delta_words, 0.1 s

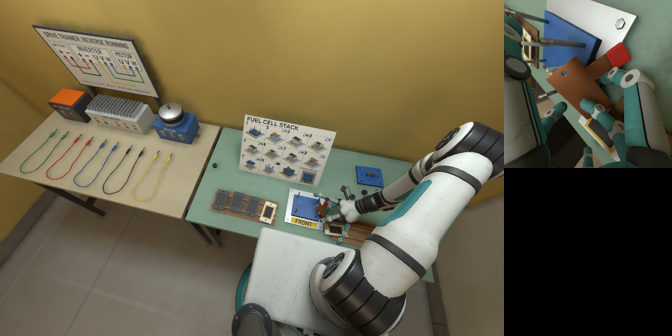R 347 931 291, -63 78 -3, 57 43 -70, 144, tips 0 -119 127, 44 -15 147, -3 -4 136, -69 95 130, -43 -14 147. Base. Camera 963, 0 86 51, 100 0 0

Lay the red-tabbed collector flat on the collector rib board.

R right 0 tipaway 0 close 1t500500501i500501500m501501502r500501499l500501500
